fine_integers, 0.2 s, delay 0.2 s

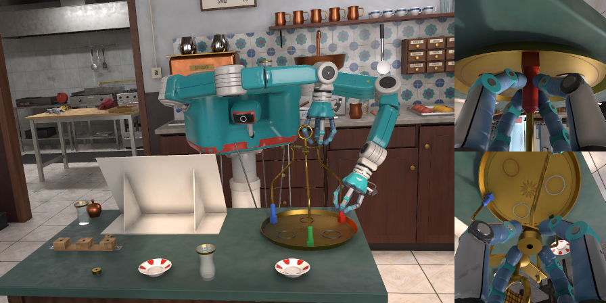R 417 86 295, -1 -11 -99, 91 -40 4, 29, tips 0 -21 123, 21 0 123, 0 22 123, -21 0 123. L 414 173 53, 1 -61 -79, 69 58 -44, 12, tips 0 13 123, 15 0 123, 0 -12 123, -12 0 123. Base. Camera 1558 -651 575, -91 34 -22, 36 93 -7
41652,8597,29504,25572,16635,-990,2917,0,-2101,12343,2123,0,12309,0,2156,12296,-2146,0,12310,41399,17305,5306,10133,25658,-8694,1173,0,1324,12256,1470,0,12260,0,-1189,12268,-1160,0,12279,0,0,0

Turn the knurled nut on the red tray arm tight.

41728,8626,29468,26346,15304,-954,679,0,-1306,12130,1249,0,12058,0,1301,12033,-1285,0,12046,41366,17304,4844,10123,25577,-8749,39,100,-788,11028,-1831,300,9760,300,1811,9965,2040,300,9679,-26,0,-3
